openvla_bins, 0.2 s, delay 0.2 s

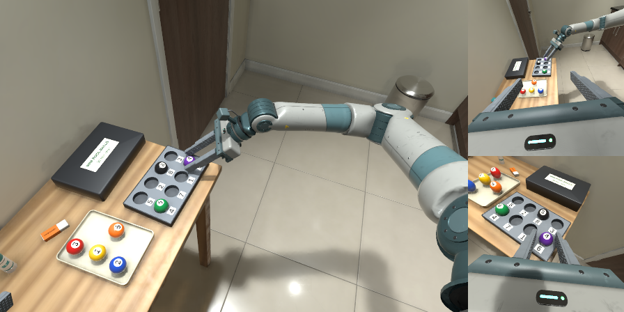R -130 11 847, -79 44 43, -10 -78 62, 50. L -231 207 359, 19 -37 91, 97 22 -11, 128. Camera 710, 6 -63 -77

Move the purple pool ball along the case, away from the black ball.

128 126 126 128 128 128 57 128 128 128 128 128 128 255
